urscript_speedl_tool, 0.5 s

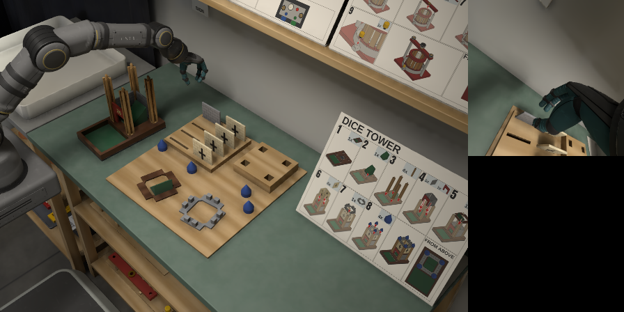R -129 940 1359, -2 100 -1, 85 2 53, 23, tips 13 22 104, 20 57 105, 6 58 106. Base. Camera 1119, 0 68 73, 100 0 0

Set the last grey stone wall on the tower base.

speedl(in_tool([-0.047, 0.044, 0.093, -0.01, -0.01, -0.33]), a=5)
rq_move(183)
set_thumb([0.000, 0.000, 0.000])
set_index([0.000, 0.000, 0.000])
set_middle([0.000, 0.000, 0.000])
set_base([0.000, 0.000, 0.000])
